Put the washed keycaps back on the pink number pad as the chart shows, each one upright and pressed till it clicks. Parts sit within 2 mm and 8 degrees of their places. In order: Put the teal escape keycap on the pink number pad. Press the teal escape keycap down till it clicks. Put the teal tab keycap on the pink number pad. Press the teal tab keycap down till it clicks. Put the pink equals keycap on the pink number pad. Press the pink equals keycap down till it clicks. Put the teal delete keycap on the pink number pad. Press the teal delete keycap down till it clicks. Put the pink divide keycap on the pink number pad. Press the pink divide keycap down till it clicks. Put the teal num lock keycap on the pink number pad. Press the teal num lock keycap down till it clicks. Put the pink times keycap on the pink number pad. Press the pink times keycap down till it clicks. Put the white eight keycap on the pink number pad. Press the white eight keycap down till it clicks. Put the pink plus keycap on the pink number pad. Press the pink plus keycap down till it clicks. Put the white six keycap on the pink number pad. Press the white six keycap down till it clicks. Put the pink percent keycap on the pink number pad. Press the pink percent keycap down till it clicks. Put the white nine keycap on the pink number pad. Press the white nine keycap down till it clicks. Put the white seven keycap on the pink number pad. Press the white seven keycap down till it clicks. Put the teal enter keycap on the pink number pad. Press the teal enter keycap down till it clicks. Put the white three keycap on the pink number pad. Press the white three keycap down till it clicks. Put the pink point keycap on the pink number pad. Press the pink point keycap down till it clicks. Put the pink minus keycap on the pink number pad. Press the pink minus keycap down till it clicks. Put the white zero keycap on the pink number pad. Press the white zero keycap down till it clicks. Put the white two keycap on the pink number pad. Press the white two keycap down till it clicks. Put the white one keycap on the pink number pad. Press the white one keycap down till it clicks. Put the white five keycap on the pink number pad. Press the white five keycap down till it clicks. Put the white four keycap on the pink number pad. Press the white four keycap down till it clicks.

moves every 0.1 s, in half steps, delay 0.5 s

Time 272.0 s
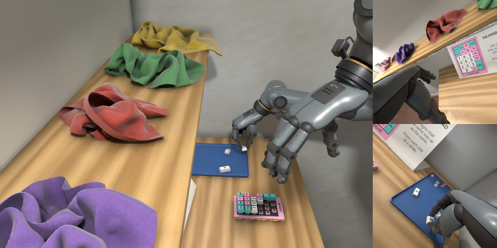C528 R545662507500600501402500482003t517532624i525559626m506544572r487540564e654617493 L544579370501600500595499532096t517513622i529394623m506393625r482393621e609542298

R512502358512430491500e433504523
R511504375511438494500e430506516
R510506397509448496500
R507506429506462499500
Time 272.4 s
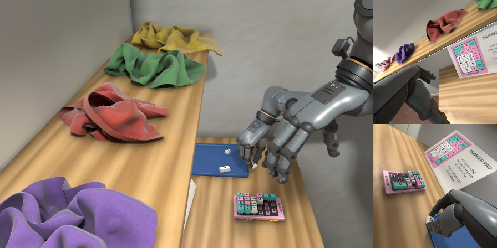C528 R548661480504600506421507440003t517532624i525559626m506544572r487540564e652614500 L544579370501600500595499532096t517513622i529394623m506393625r482393621e609542298

R505506456500478500500
R502504479498490498500
hold
hold
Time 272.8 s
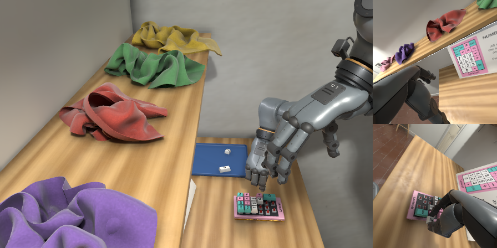C528 R550662454503598517456517412003t517532624i525559626m506544572r487540564e638615503 L544579369501600500595499532096t517513622i529394623m506393625r482393621e609542298

hold
R500506502500502500500
R500514502500504500500
R502516502
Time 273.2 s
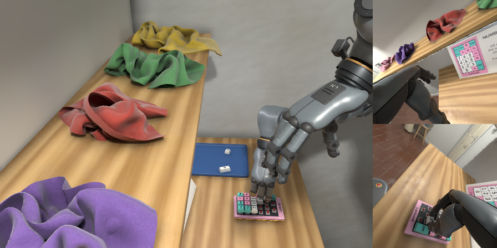C528 R551663448502598518466518408003t517532624i525559626m506544572r487540564e634615503 L544579370501600500595499532096t517513622i529394623m506393625r482393621e609542298

R502514502
R500508500
hold
hold
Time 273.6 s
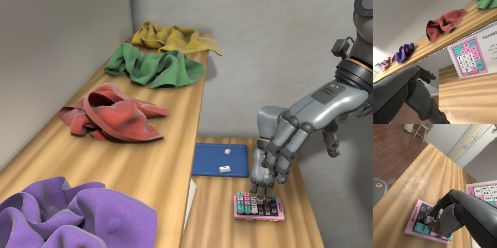C528 R551664448502598518465518408003t517532624i525559626m506544572r487540564e634616503 L544579370501600500595499532096t517513622i529394623m506393625r482393621e609542298

Rt500502499i500498499
Rt500501500i500499500
Rt500499500i500501500
Rt500499500i500501500
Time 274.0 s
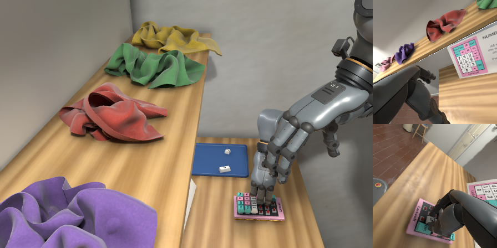C528 R551666448502598518464518408003t517532624i525559625m506544572r487540564e634616502 L544579370501600500595499532096t517513622i529394623m506393625r482393621e609542298

Rt500498500i500502500
Rt500497500i500503500
Rt500494500i500507500
Rm500500502r500500501
Rt501496500i501506500r500500502
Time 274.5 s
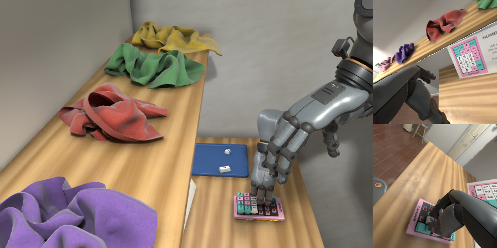C528 R551666448502598518464518408004t516531624i525560626m506544572r487540564e634616502 L544579370501600500595499532096t517513622i529394623m506393625r482393621e609542298

Rm500500502
hold
Rt500500499i500500499m500500501
R500496500496502501500t500501499i500499499
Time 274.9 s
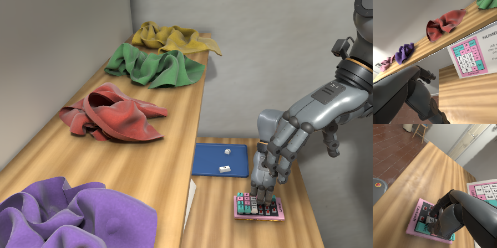C528 R551666448502598518464518408011t516526624i525565625m506544572r487540564e634616502 L544579370501600500595499532096t517513622i529394623m506393625r482393621e609542298

R500488502482502504500i500498500
R500480502464500504500t500502500
R499482496450498505500t500502501i500498501e537502490
R496490491444498506500e532510479
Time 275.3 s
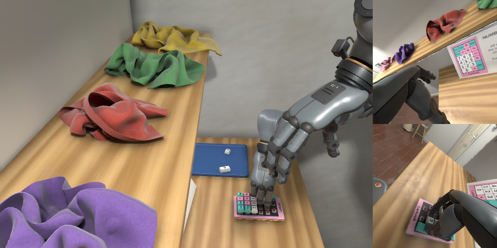C528 R551666448502598518464518408014t517525624i525567625m506544574r487540566e634616502 L544579370501600500595499532096t517513622i529394623m506393625r482393621e609542298

R496504493462500504500i500499500e518510482
R497514497t500501500
R498526498
R500532498500500500500
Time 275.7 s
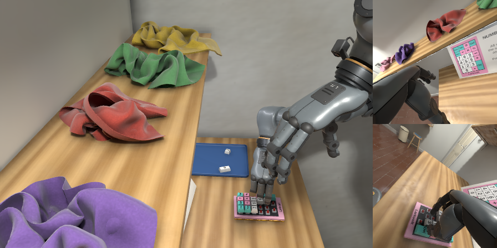C528 R551662447500600494464495407012t517527623i525566625m506544575r487540566e640615502 L544579370501600500595499532096t517513622i529394623m506393625r482393621e609542298

R502534500t498500500
hold
R499530494t498497501
L491504498
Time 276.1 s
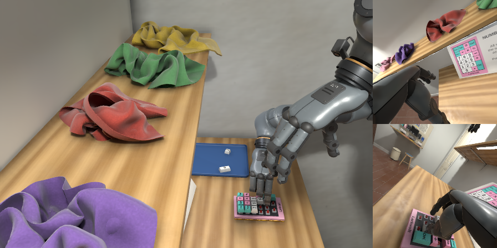C528 R550664446497597478464478409010t518528624i525565625m506544575r487540566e642617499 L544579370501600500595499532096t517513622i529394623m506393625r482393621e609542298

R498526492t498495502
R499504494
R497482497t498495502
R490478508500504500500
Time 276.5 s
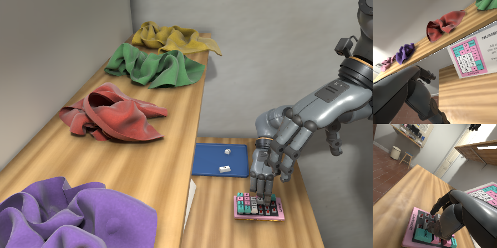C528 R550664447497598479464479409007t518531622i525565625m506544575r487540566e642617499 L545579370500600500595500532096t517513622i529394623m506393625r482393621e609542298

R485482524502508502500
R475488546506516501500t500501500
R458490571510524498500t501502499 L503498503
R438492591514532497500
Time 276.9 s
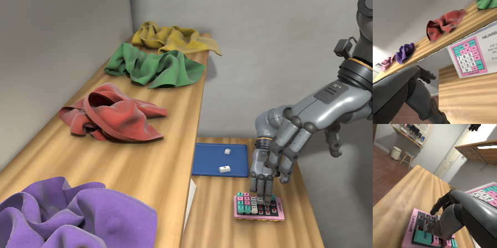C528 R549662446498598478464479409011t516526624i525565625m506544575r487540566e642617500 L544580369501600500595499532096t517513622i529394623m506393625r482393621e609542298

R426496602515536495500
R421498607517538494500
R417498608517538494500e444500506 L500500498
R415500605513538495500
